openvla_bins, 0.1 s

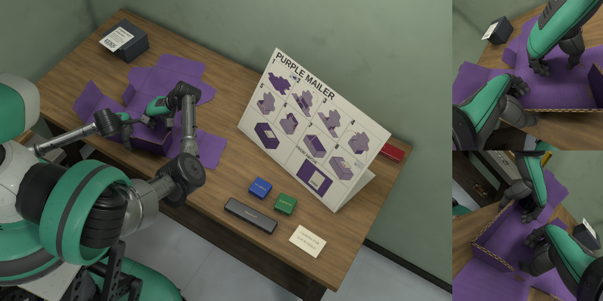R -214 -76 1578, 0 55 84, -95 -26 18, 39, tips 15 20 124, 21 73 125, 4 74 125, -13 74 122, -28 77 110. L -310 -38 1553, 7 62 78, 9 78 -62, 56, tips 15 -10 124, 21 -82 125, 4 -80 124, -12 -82 122, -28 -85 109. Base. Camera 2103, 0 -54 -84

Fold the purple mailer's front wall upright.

130 122 117 130 128 128 7 129 140 123 127 121 125 128 125 126 128 128 128 128 128 128 128 128 128 128 128 128 155 128 128 128 128 128 128 128 128 128 128 128 128 128 128 128 128 128 128
